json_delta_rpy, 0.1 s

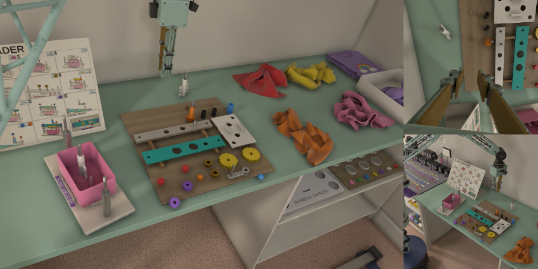R 642 700 199, -2 -2 -100, -20 -98 2, 36. Base. Camera 234 -187 780, 42 62 -66, 88 -45 14

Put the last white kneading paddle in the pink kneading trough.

{"arm": {"position": {"x": 22.4, "y": 14.3, "z": -3.7}, "rotation": {"roll": 0.0, "pitch": 0.0, "yaw": 4.7}}}
